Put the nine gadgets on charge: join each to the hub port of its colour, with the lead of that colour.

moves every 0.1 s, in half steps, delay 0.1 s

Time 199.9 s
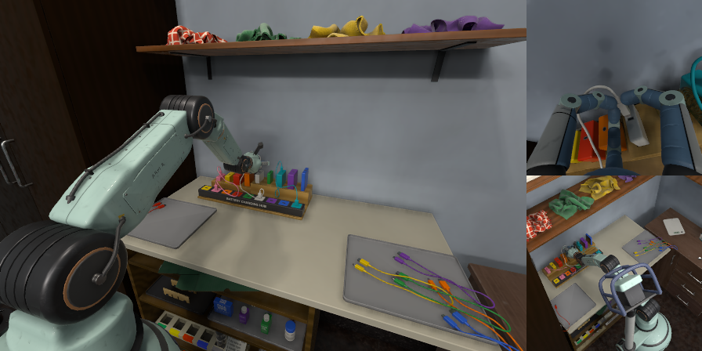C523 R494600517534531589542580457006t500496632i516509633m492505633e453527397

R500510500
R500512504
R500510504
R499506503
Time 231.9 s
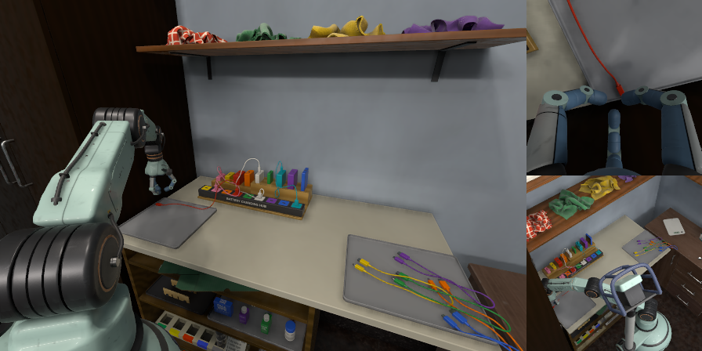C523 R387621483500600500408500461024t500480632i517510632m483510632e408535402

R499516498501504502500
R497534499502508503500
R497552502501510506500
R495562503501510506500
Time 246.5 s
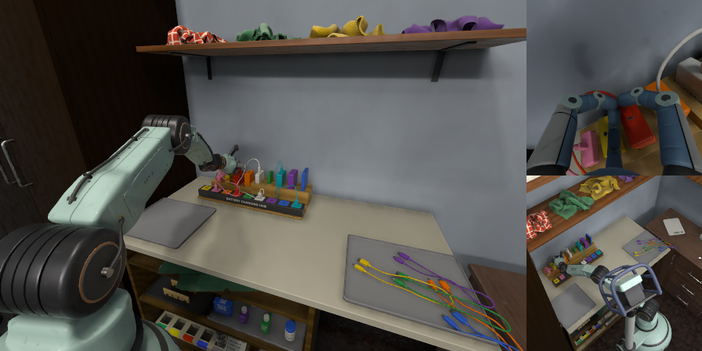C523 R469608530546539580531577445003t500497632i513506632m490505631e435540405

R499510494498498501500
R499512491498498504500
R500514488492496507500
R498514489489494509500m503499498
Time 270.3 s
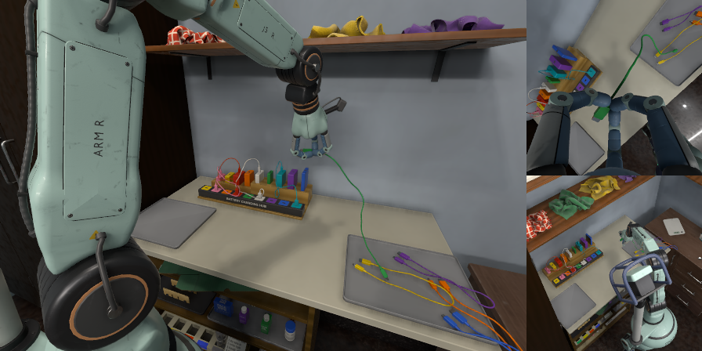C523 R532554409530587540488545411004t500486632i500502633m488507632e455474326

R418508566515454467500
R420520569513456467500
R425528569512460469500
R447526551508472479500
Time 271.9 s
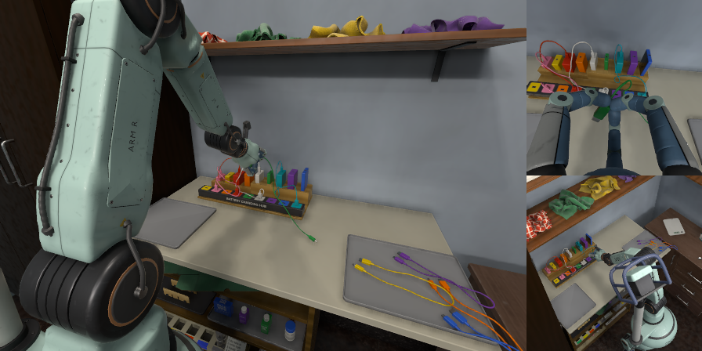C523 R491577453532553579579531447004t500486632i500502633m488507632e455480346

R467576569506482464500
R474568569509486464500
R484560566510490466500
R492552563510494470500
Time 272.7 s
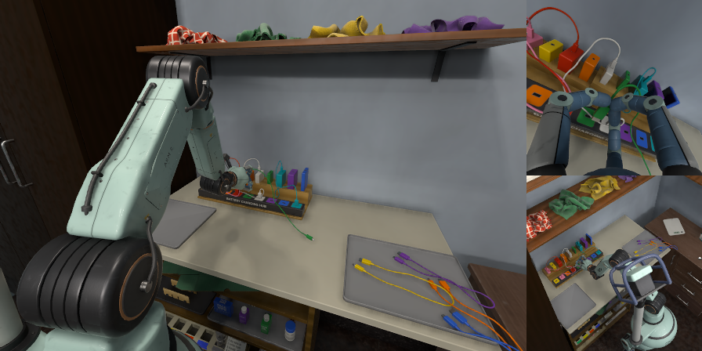C523 R483601481538527589592494463004t500486633i500502633m488507632e455509383

R509506523506500494500
R508504514504500495500
R503502505
hold
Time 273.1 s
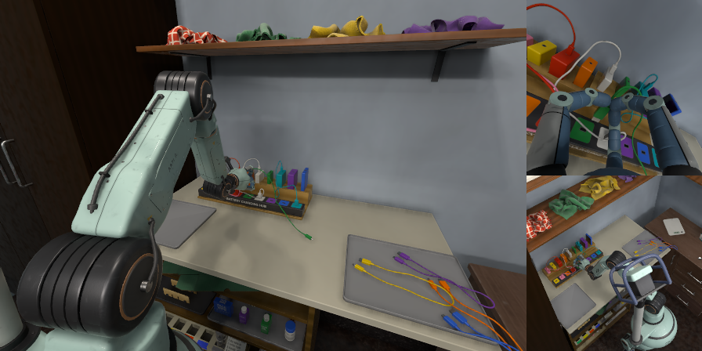C523 R485603486539521590592490462004t500486633i500502633m488507632e455515387

hold
hold
R501504502497502499500
R499512503496502500500
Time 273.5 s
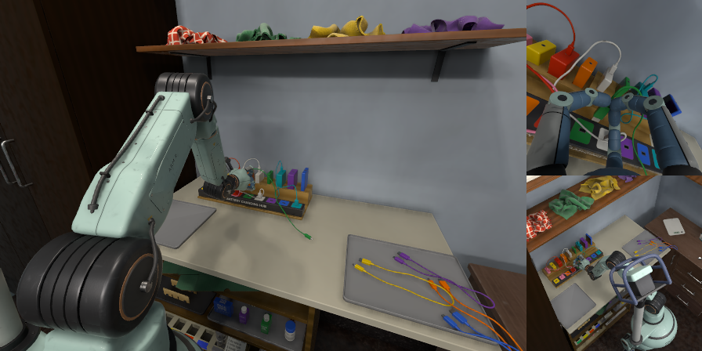C523 R485603486540520590592490462004t500486633i500502633m488507632e455515388

R500522504494502501500
R502528503493502500500
R500532504490502499500
R500532504490502499500
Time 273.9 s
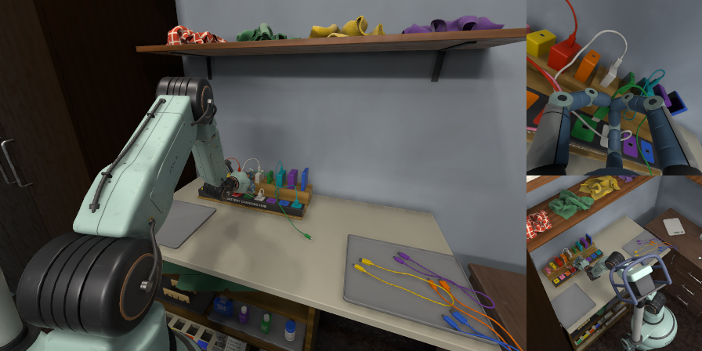C523 R485609487541525588591488461004t500486633i500502633m488507632e455518389

R500522504493502500500
R499514503493502500500
R501508502
R500502500498500501500
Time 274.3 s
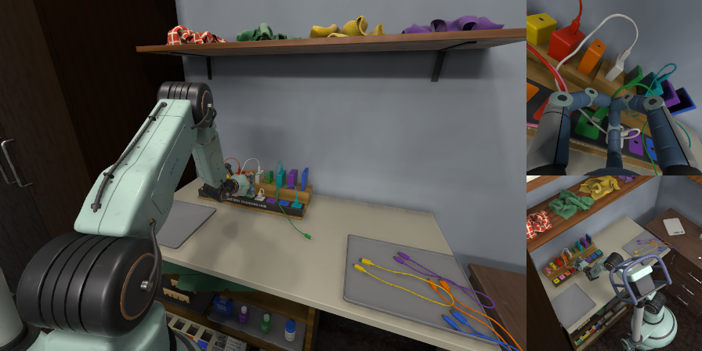C523 R485613488542530586591485460004t500486633i500502633m488507632e454520391

hold
hold
hold
R499502498
R495502496
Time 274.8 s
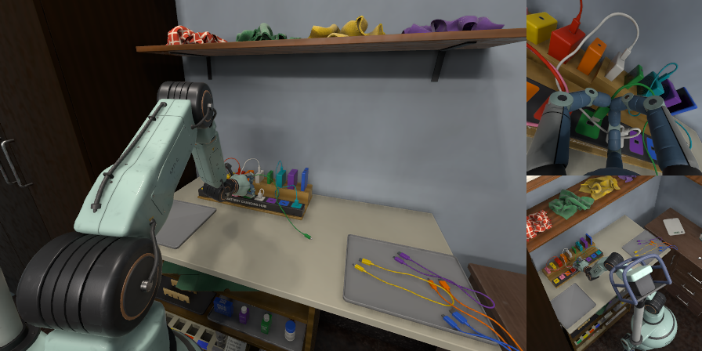C523 R485613488542530585591485460004t500486633i500502633m488507632e455520390

R491502494
R491502494
R491504494
R491504494
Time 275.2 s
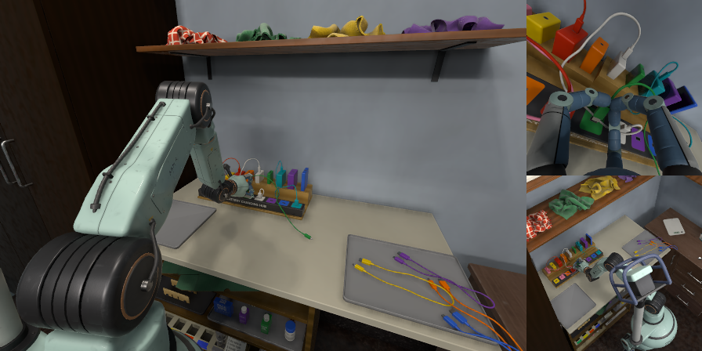C523 R483614487542530585591485460004t500486633i500502633m488507632e454520390

R494504494
R501506497
R504510502
R505510504
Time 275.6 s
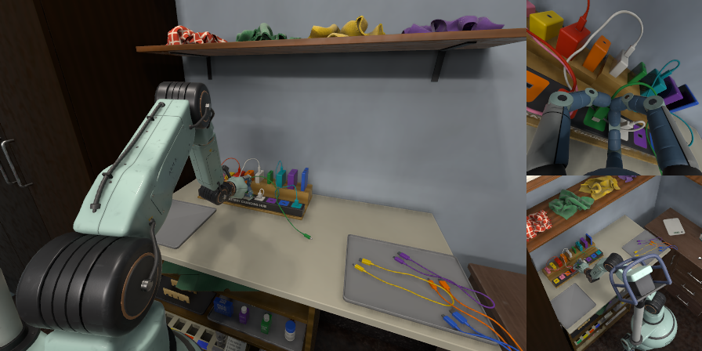C523 R483615486542530585591485460004t500486633i500502633m488507632e453520391

R505510501
R505506501
R504506502
R501506502
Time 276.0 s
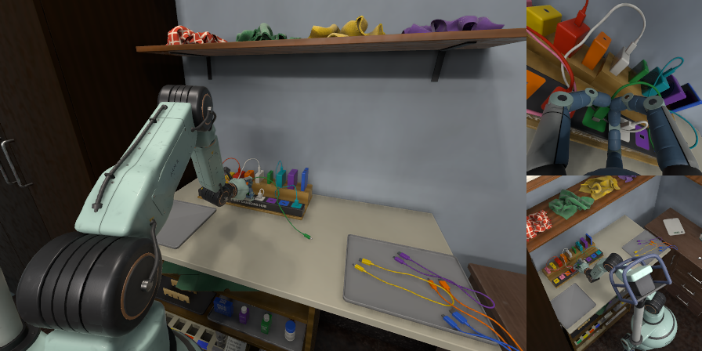C523 R484617486542530585591485460004t500486633i500502633m488507632e454522392

R503506501
R504506502
R504508502
R499500498
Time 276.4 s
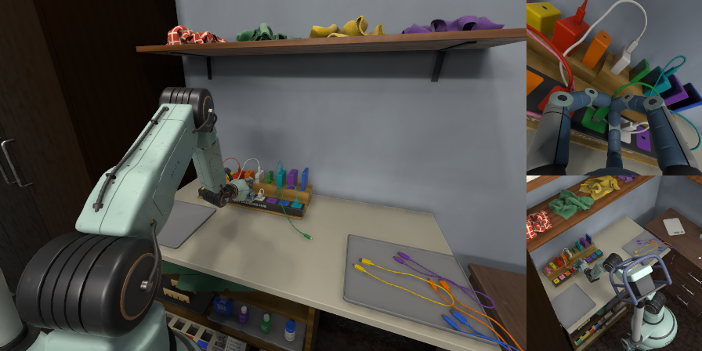C523 R484618487542530586591485460004t500486632i500502633m488507632e454523392

hold
hold
hold
hold
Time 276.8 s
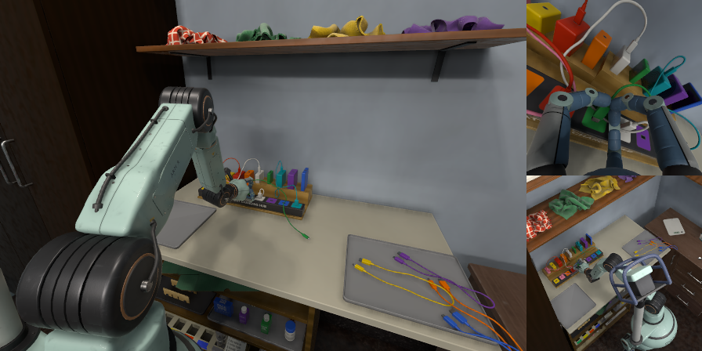C523 R484618487542530585591485460004t500486633i500502633m488507632e454523392

hold
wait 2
R500498500
R504498507
R510498513
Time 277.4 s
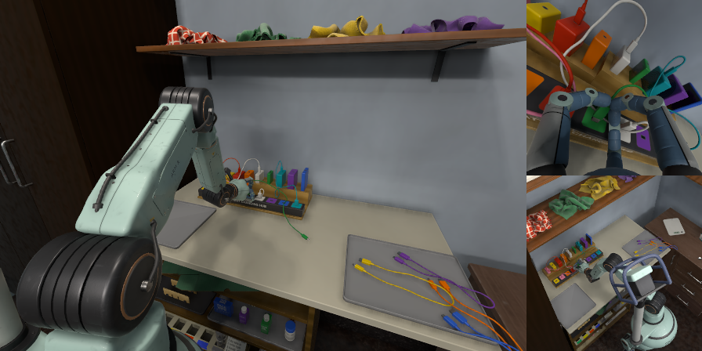C523 R484618487542530585591485460004t500486633i500502633m488507632e454523392

R514500515
R515500517
R513500518
R512498516
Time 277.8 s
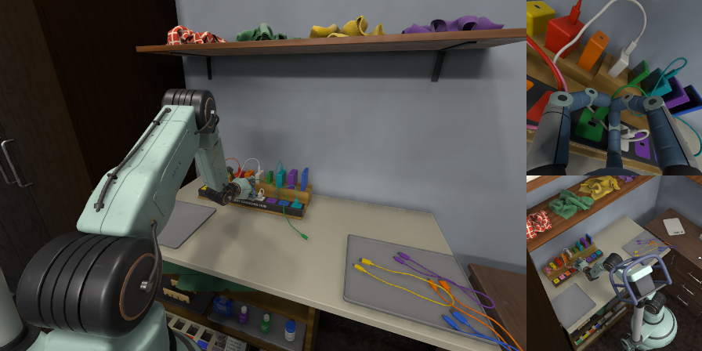C523 R487618490542530585591485460004t500486633i500502633m488507632e456524393

R508494509
R501488502
R494484494
R486482485
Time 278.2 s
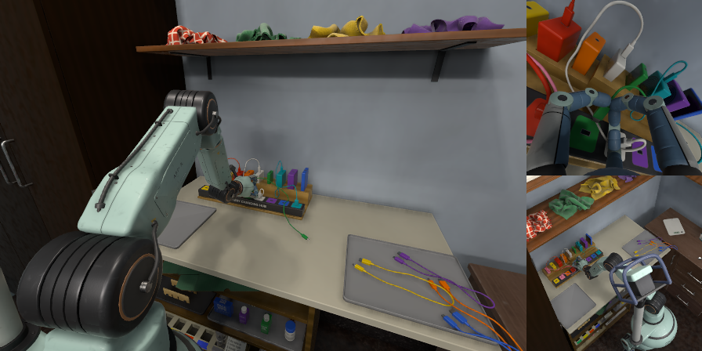C523 R489616492542530585591485460004t500486633i500502633m488507632e457524392

R482486483
R483492484
R491498489
hold
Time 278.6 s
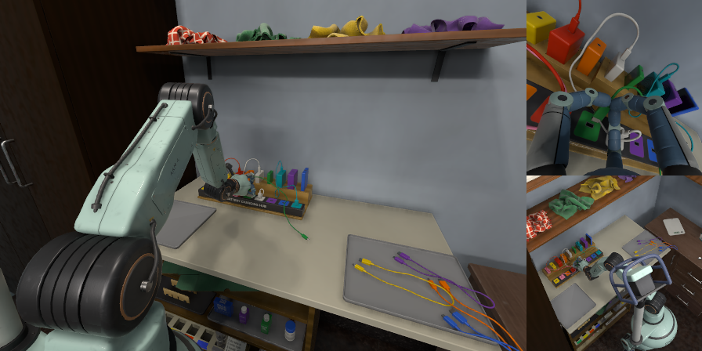C523 R485613488542530585591485460004t500486633i500502633m488507632e455520391

hold
hold
R498502501
R496506500
R495508499
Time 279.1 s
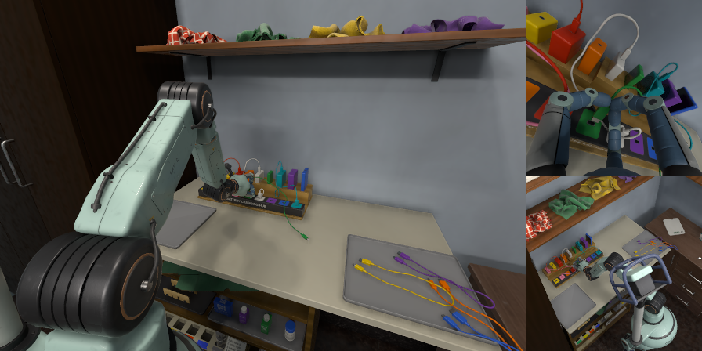C523 R485614488542530585591485460004t500486633i500502633m488507632e454520391

R497510499
R503510501
R505508501
R504508502
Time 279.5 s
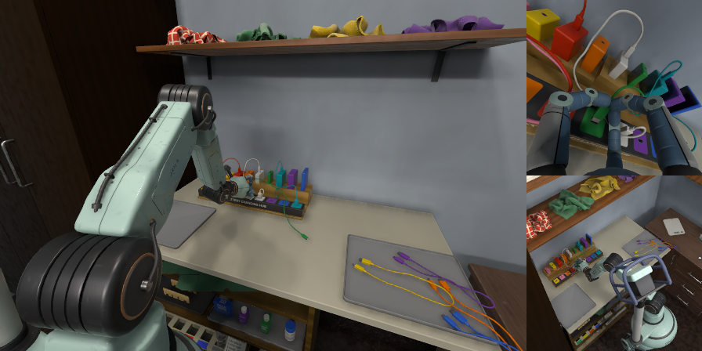C523 R484616488542530585591485460004t500486633i500502633m488507632e454522391

R503508501
R503506501
R504506502
R504506502
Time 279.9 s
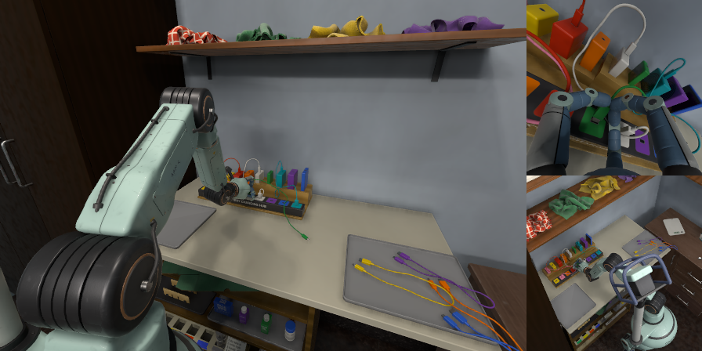C523 R485617488542530585591485460004t500486633i500502633m488507632e455523392

R504506502
R503506501
R504506500
R504508500
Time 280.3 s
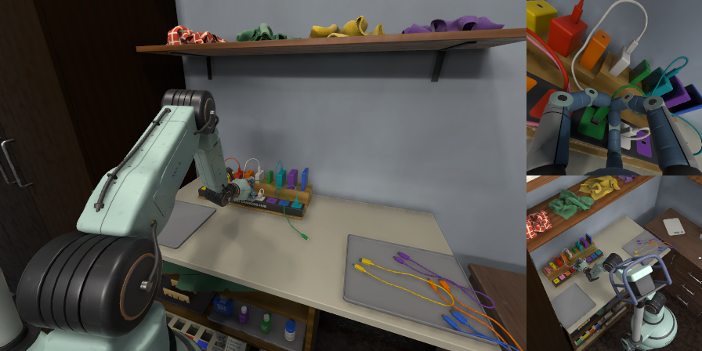C523 R486618489542530585591485460004t500486632i500502633m488507632e455524393

R499500498
hold
hold
Ri495495496m504497498
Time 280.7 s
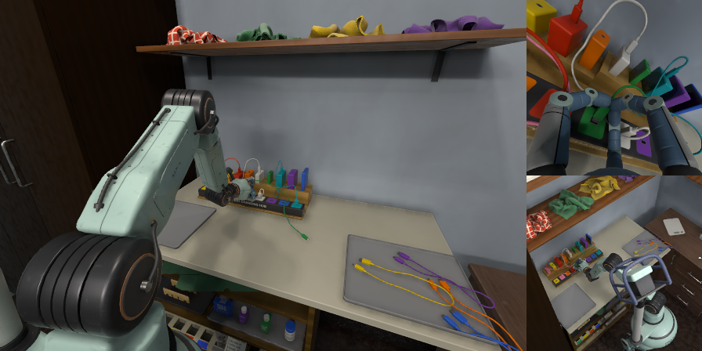C523 R486618489542530585591485460004t500486633i500502633m488507631e455524393

R500500500t500505497i495495495m505497497
Ri494495494m506496497
R500502500t500506496i493494493m507496496
R500506500t500506497i494495494m506497497
R497510495497500499500
R493512485496500500500t500507496i493494493m507496496
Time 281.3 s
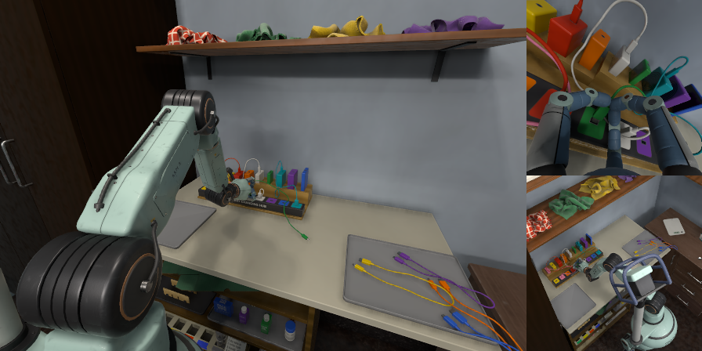C523 R486618489542530585591485460003t500486633i500502633m489507632e455524393

R492512479490500506500i491493492m508495495
R491514477480500510500t500508495
R492518479475498513500t500507496i492494493m505496496
R495520484473496514500t500505497i495496496m503497498
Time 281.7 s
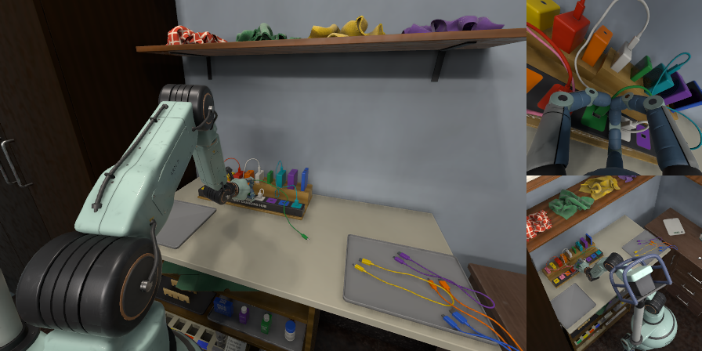C523 R485618486541537583591486461003t500486634i501502633m490507632e455521391

R498514492475496513500t500506496i494495495
R499516494476496514500t500507496m505496497
R499516494479496512500t500507495i493494494m505496496
Rt500508495i492493493m506495496
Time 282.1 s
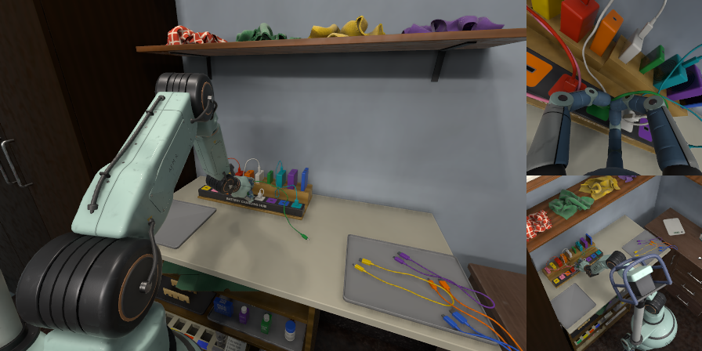C523 R484620484535554577593489465004t500486634i500502633m490507632e456515387

Ri491493492m507494495
Rt500509494
R498518497
R498520497t500510493i489492490m508494493
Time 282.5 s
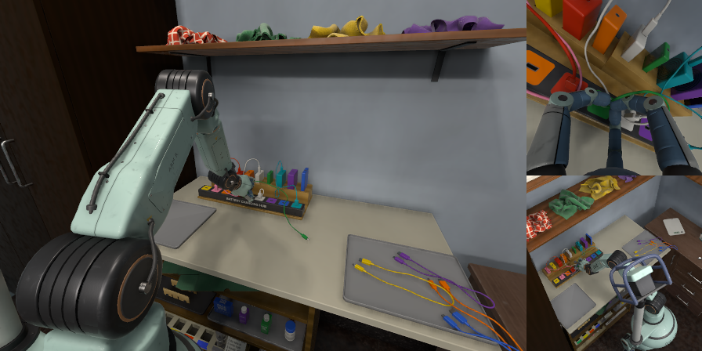C523 R484620484533558575594490467003t500486634i500502633m490507632e457514386

R500524496t500511493i489491489m509493493
R500530496m510493492
R499534494t500512492i488491488m510492492
R501502502500500500500i487490487m511492491
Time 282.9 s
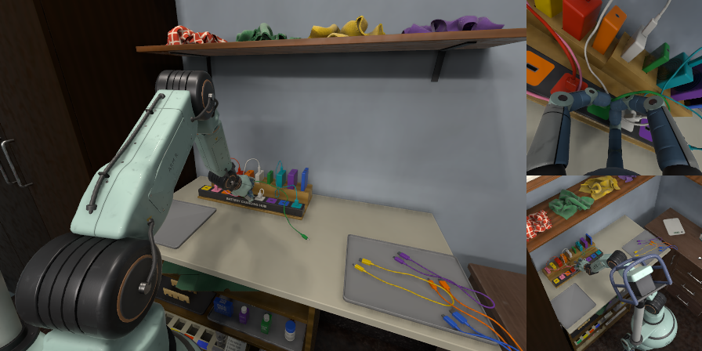C523 R484620484533557575594491467003t500486634i500502633m491507632e457515387

hold
Rt500513491i486489486m512491490
hold
Rt500514490i485489484m513491489
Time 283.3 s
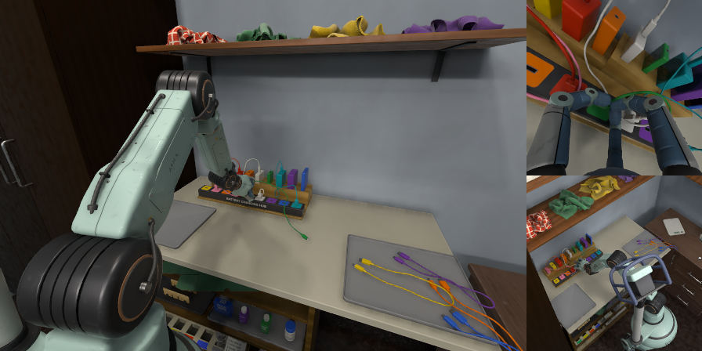C523 R484620485533557576594491466003t500486634i500502633m491507631e457514387

Ri484489483m514490488
Ri485489484
Rt500510493i492493490m509493493
Rt500502497i506501497m500498498
Rt500497499i514506500m495501501
Rt500496499i516507500m494502501
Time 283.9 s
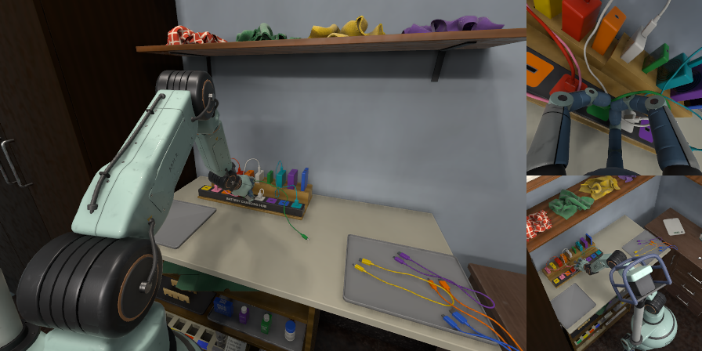C523 R484620485533557575594491466004t500486633i502503631m491507631e457514387

Rt500496500i515507501
Ri507503501
Ri501501501
hold
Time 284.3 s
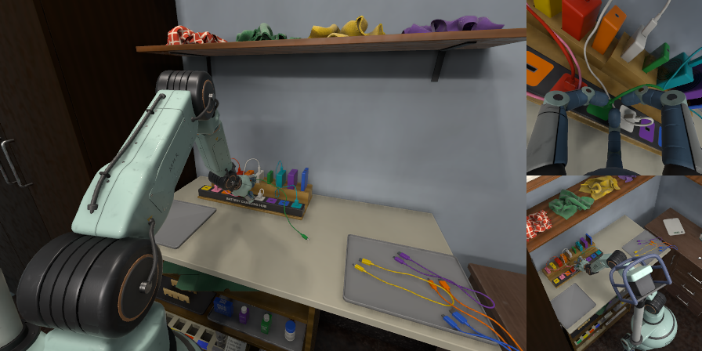C523 R484620484533557575594491466021t500482632i517510632m485509632e457514387

R498498497t500499501i498499500
R496492493
R494486487
R491480482t500501500
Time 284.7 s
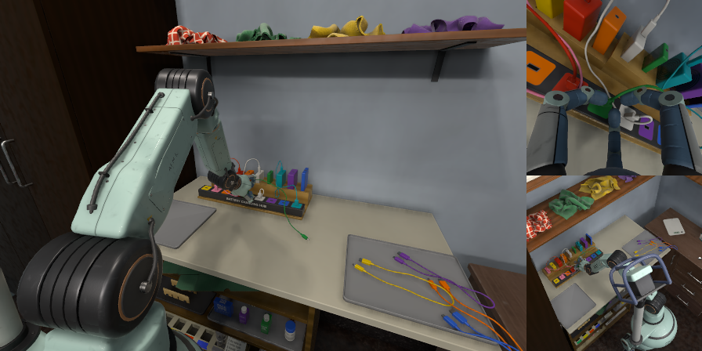C523 R484619483533557575594491467020t500481633i515509633m485509632e456514386

R490476476
R489474474
R490480480
R494486487
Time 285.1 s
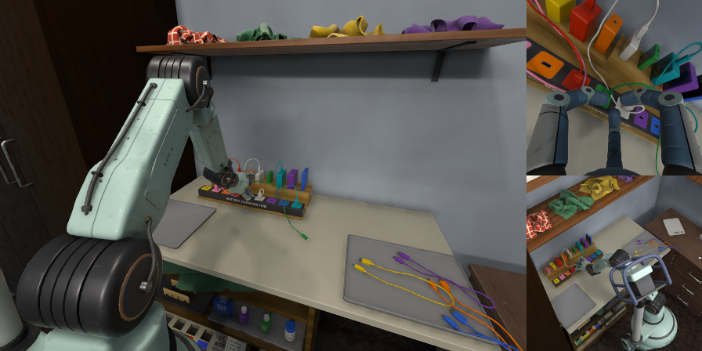C523 R481613478533557576594491467020t500482633i515509632m485509632e455508382

R498494492
R499498498
hold
hold
R497494495t500498500i502501500m498501500
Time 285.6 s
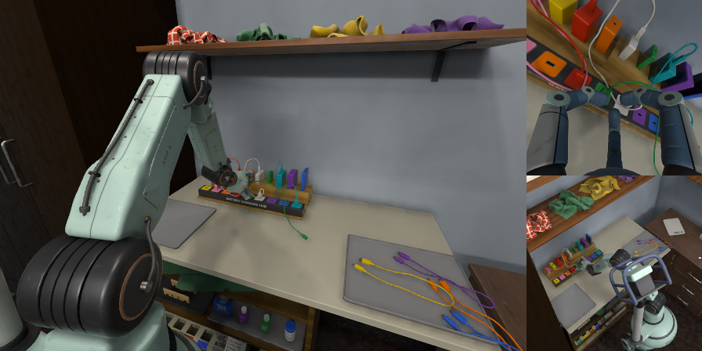C523 R481612477533557575594491467020t500482633i515509632m485509632e455506380

R496488486498500501500
R499484475497498502500
R505480466493498504500
R516480457488500507500
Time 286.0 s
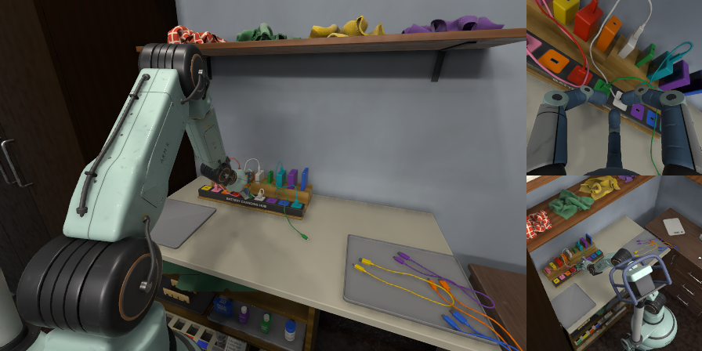C523 R480610473531559575594491468023t500480633i517510633m483510632e455503378

R528482450483500510500
R545486443478500513500
R558492437473500517500
R573500435467502522500
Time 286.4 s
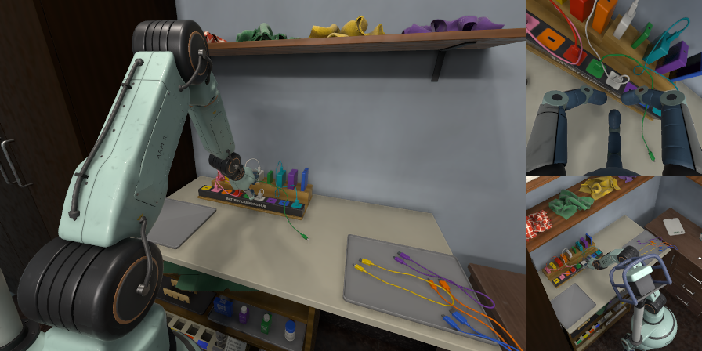C523 R488606461526571566595495469024t500480633i517510633m483510632e458495369

R586508437462504523500
R593512437460504522500
R596516435460504522500
R591518438460504519500
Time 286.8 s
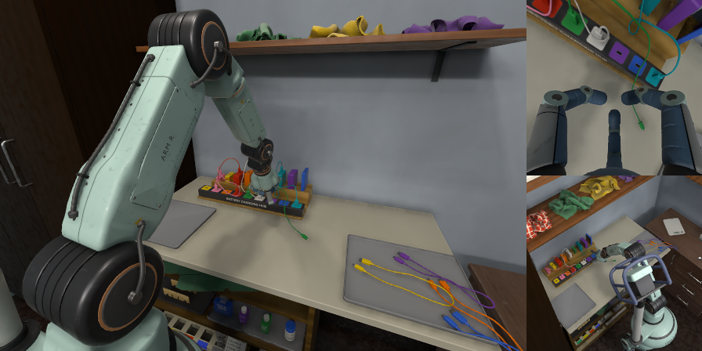C523 R506608447514589543594501467024t500480633i517510633m483510632e467493363

R589520439459504518500
R581526444462506514500
R573530451466508509500
R561532458473508505500
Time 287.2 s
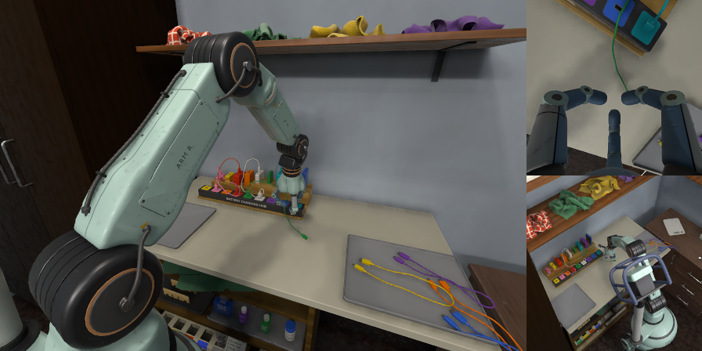C523 R524614433503599515593503463024t500480633i517510633m483510632e480501366

R551532464479508504500
R537528473485506502500
R526524482492506502500
R519520489
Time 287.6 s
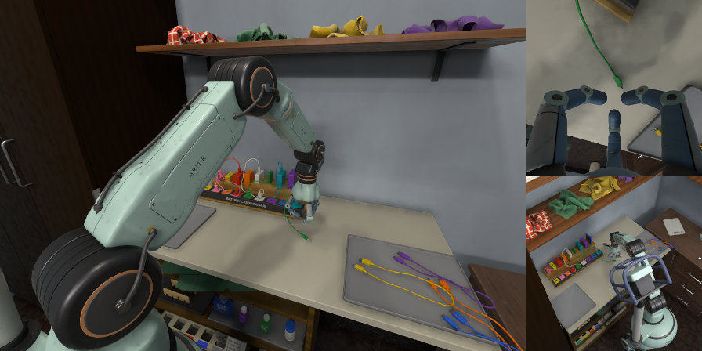C523 R535620425500600501591500458024t500480633i517510633m483510632e488509369

R511514491498502501500
hold
R500502500
hold
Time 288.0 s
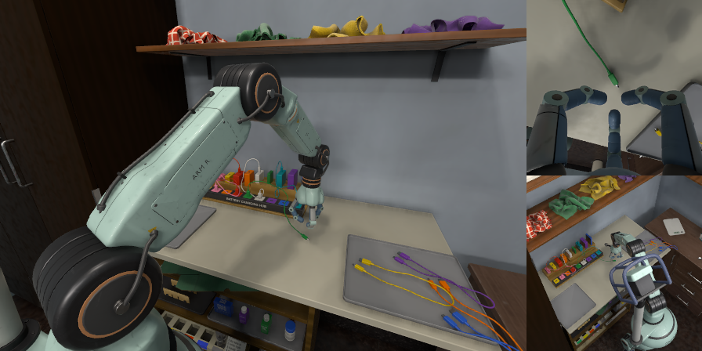C523 R537623424499600500590500456024t500480633i517510633m483510632e491512369

hold
hold
R498510504
R492522507499502498500
R488538512
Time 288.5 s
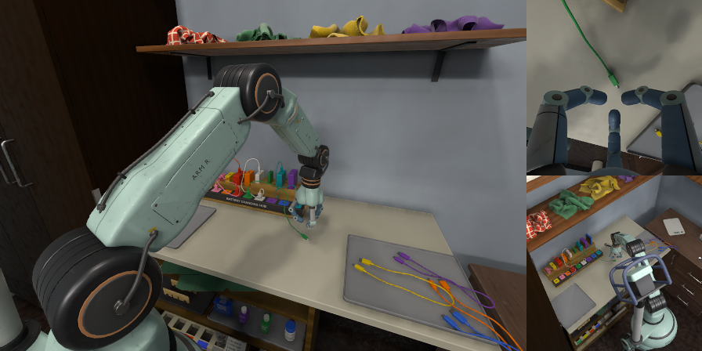C523 R537623424499600500590500456024t500480633i517510633m483510632e491512370

R486548515502502499500
R488550514
R489546513502502499500
R494536509
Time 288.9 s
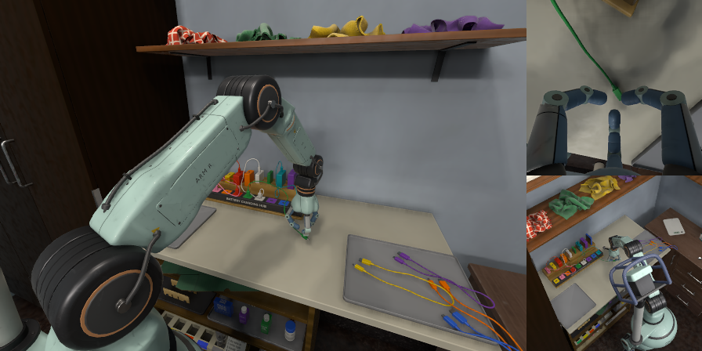C523 R534633427500600500589500455024t500480633i517510633m483510632e491517374

R497524502500502500500
R498516501
R500510500
hold
